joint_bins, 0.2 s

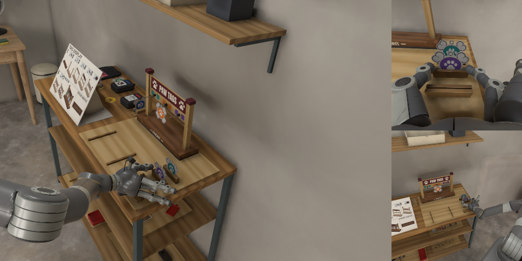R joints 85 85 53 118 3 -67 49, 644 -348 63, 86 -42 -29, -44 -90 0, 72, tips 0 -65 176, 30 126 155, 0 31 178, -30 123 159. Torso joints 830. Base. Camera -145 -842 937, 75 34 -57, 47 -88 10

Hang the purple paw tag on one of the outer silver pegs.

123 129 127 121 128 131 127 120 128 128 128 128 128 128 128 128 128 128 128 128 128 128 128 128
